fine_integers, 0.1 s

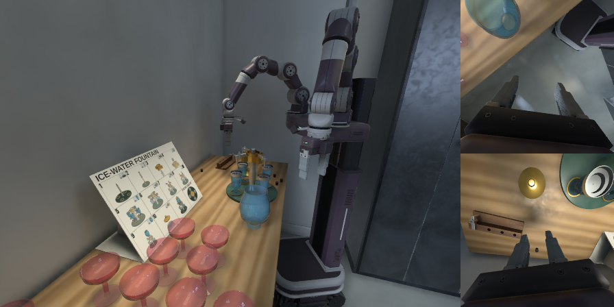R 485 -142 195, 0 1 -100, 11 99 1, 34. L 269 436 242, 1 1 -100, -94 -34 -1, 73. Base. Camera 622 1030 507, -12 -95 -30, -99 12 1
48462,-14213,19544,1702,31357,162,3422,26887,43554,24175,-25592,18053,-9,7300,0,0,0

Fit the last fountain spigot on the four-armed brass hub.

48220,-20018,17971,3622,31267,-12,3422,26889,43550,24174,-25589,18049,-4,7300,2,-20,3
